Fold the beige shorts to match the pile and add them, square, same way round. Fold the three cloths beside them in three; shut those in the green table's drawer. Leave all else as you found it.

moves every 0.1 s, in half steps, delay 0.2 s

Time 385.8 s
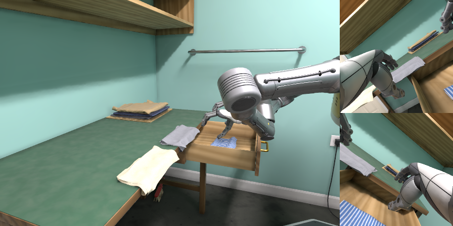C514 R565583546441578521426438526072t511507634i525595636m506596635r488596631e672566595 L545583494443578525572562469072t511494634i525405635m507405635r489404631e549525407

R459512436505500514500 L458512434506500513500e512490438
R461516437505500514500 L459514436506500513500
R465518444504500512500 L464518442505500511500
R471518452502500510500 L469518449504498509500
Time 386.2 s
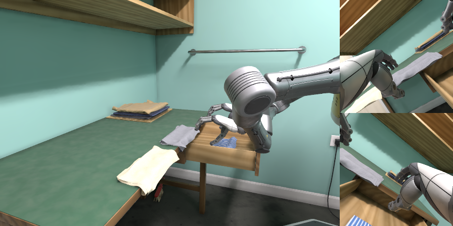C514 R556584533434571524433430523072t511507634i525595636m506596635r488596631e661573584 L536584481435571528565571472072t511494634i525405635m507405635r489404631e551523392

R478516462503500508500 L476516463503498508500
R483512473502498506500e480506475 L483512473502500506500
R492506486 L492506486
hold
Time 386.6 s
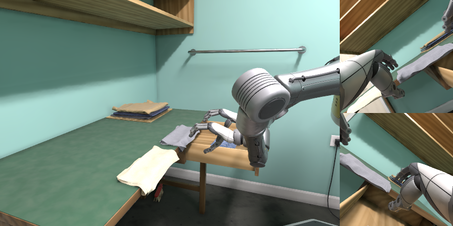C514 R549588523429565526438424522072t511507634i525595636m506596635r488596631e654579574 L529588470430565530560576475072t511494634i525405635m507405635r489404631e554524383

hold
hold
hold
hold
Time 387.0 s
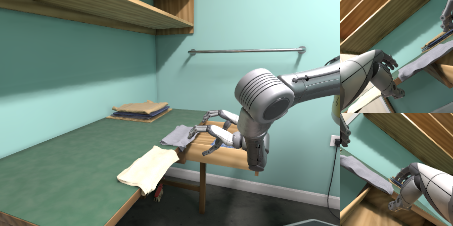C514 R548588521427564525440423521072t511507634i525595636m506596635r488596631e653579573 L528589468430564530559577475072t511494634i525405635m507405635r489404631e554524382

L500498503
L501498504
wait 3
R496504505498502494500t499496500i500504500m500503500r500504500 L495494503499500496500t499503500i500497500m500496500r500496500
R492500506498502490500t499493500i500507500m500506500r500507500 L489492505496500491500t499506499i500493500m500493500r500493500
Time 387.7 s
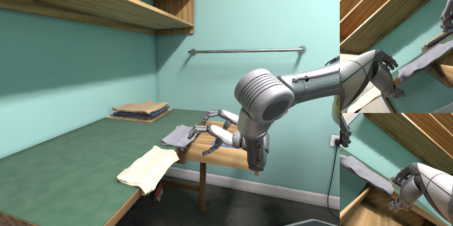C514 R548588521427564525440423521072t511507634i525595636m506596635r488596631e653579573 L528589468430564530559577475072t511494634i525405635m507405635r489404631e554524382

R489490505496500488500 L487490506494500487500i500494500
R491486504496500488500 L491488504495500489500t499504500
R492488506494500487500 L493488505495500489500
R492492506495500489500 L493490505495500489500
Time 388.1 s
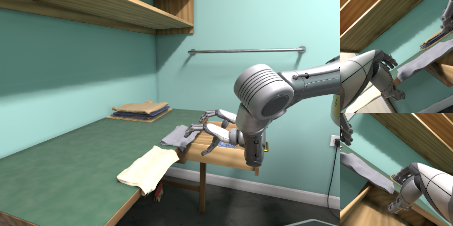C514 R546588521432569524434428523085t510500634i525601636m506601635r488602631e651578573 L525588469434570528564572473084t511499633i525399635m507398635r489398632e554521381

R495494503497500492500 L496494505
L498496501
hold
L503498500500500500500
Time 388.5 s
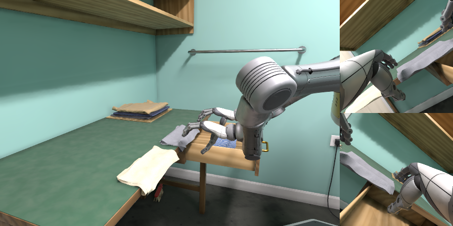C514 R544587522437575522430434525086t510500634i525602636m506601635r488602631e649576573 L524587470439574527568567471086t510500634i525398635m507398635r489397631e555517380

L503498500
hold
R504500502
hold
R504498502
hold
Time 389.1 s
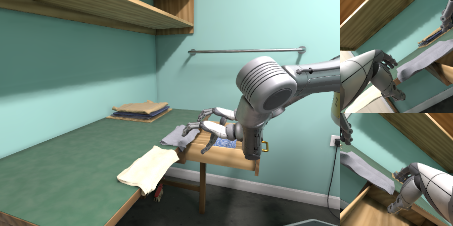C514 R544587522437575522430433525086t510500634i525602636m506601635r488602631e649576573 L524587470439574527568567471086t510500634i525398635m507398635r489397631e555517380

hold
hold
Re488476514
Re471446528
Re460422533
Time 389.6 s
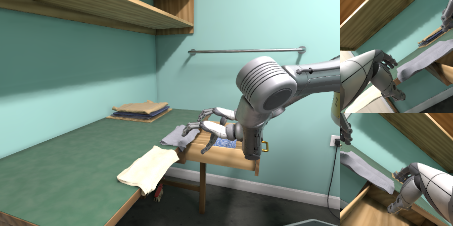C514 R544587522437575522430433525086t510500634i525602636m506601635r488602631e650576573 L524587470439574527568567471086t510500634i525398635m507398635r489397631e555517380

R501498502500500500500e457414530
Re456410524
Re454406518
Re457414508
